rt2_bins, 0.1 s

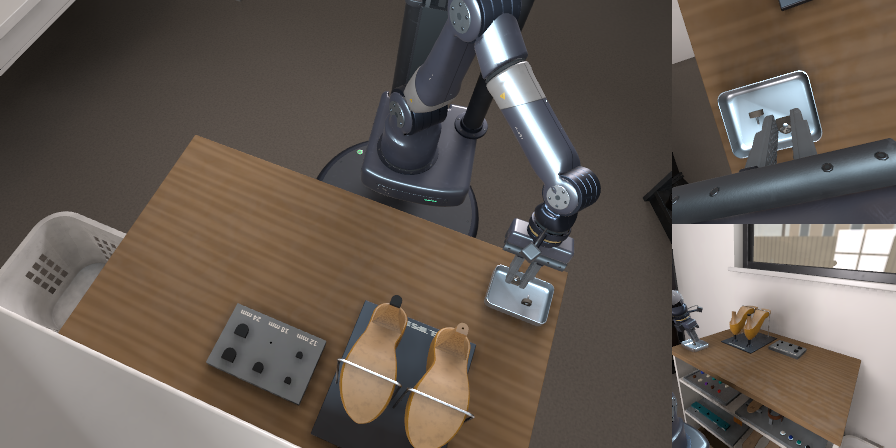R 447 262 60, 34 -5 -94, -15 -99 0, 17. Base. Camera 891 -4 978, -45 -10 -89, -25 97 2

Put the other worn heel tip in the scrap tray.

0 128 128 126 128 128 128 255 128 128 128
